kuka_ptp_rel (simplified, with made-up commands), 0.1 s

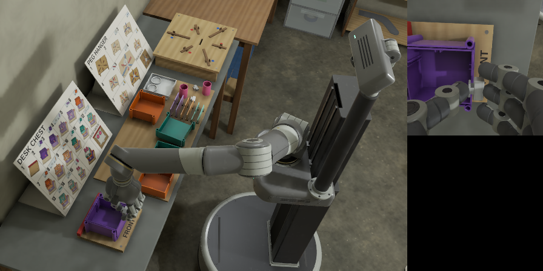R joints -64 56 -65 88 28 84 163, 618 248 140, 1 0 -100, -96 28 -1, 16, tips 0 -20 176, 30 12 177, 0 20 179, -30 14 177. Torso joints 710. Base. Camera 458 1107 1608, -6 -63 -77, -100 -3 9

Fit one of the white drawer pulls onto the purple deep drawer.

PTP_REL {A1 -0.27, A2 0.94, A3 -0.27, A4 0.22, A5 1.16, A6 -0.19, A7 -0.32}
GRIP(1.3)
SET_thumb({thumb_x 0.0, thumb_y -1.1, thumb_z 0.1})
SET_index({index_x 0.0, index_y 0.9, index_z 0.6})
SET_middle({middle_x 0.0, middle_y 1.5, middle_z 0.5})
